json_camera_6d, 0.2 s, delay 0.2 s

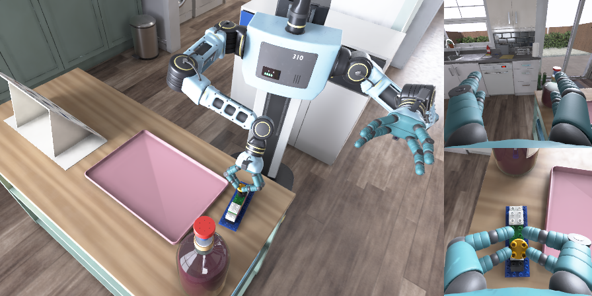R 58 140 938, -30 92 27, -90 -37 24, 9, tips 19 -13 107, 19 13 107, -19 19 109, -19 -17 109. L 371 5 630, -60 62 -51, -80 -44 40, 112, tips 19 66 131, 19 -66 131, -19 -66 131, -19 66 131. Base. Camera 1660, 6 -67 -74
{"right": {"position": [0.058, 0.140, 0.938], "rotation": [-0.321, 0.165, -0.933, -0.898, -0.367, 0.244], "gripper": 0.009, "thumb": [0.019, -0.013, 0.107], "index": [0.019, 0.013, 0.107], "middle": [-0.019, 0.019, 0.109], "ring": [-0.019, -0.017, 0.109]}, "left": {"position": [0.371, 0.005, 0.630], "rotation": [-0.023, -0.651, -0.758, -0.803, -0.440, 0.402], "gripper": 0.112, "thumb": [0.019, 0.066, 0.131], "index": [0.019, -0.066, 0.131], "middle": [-0.019, -0.066, 0.131], "ring": [-0.019, 0.066, 0.131]}, "base": [0.000, 0.000, 0.000]}

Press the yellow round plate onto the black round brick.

{"right": {"position": [0.061, 0.142, 0.940], "rotation": [-0.316, 0.167, -0.934, -0.902, -0.359, 0.241], "gripper": 0.009, "thumb": [0.019, -0.012, 0.107], "index": [0.019, 0.013, 0.107], "middle": [-0.019, 0.013, 0.106], "ring": [-0.019, -0.012, 0.107]}, "left": {"position": [0.370, 0.005, 0.630], "rotation": [-0.025, -0.652, -0.758, -0.803, -0.439, 0.404], "gripper": 0.112, "thumb": [0.019, 0.066, 0.131], "index": [0.019, -0.066, 0.131], "middle": [-0.019, -0.066, 0.131], "ring": [-0.019, 0.066, 0.131]}, "base": [0.000, 0.000, 0.000]}
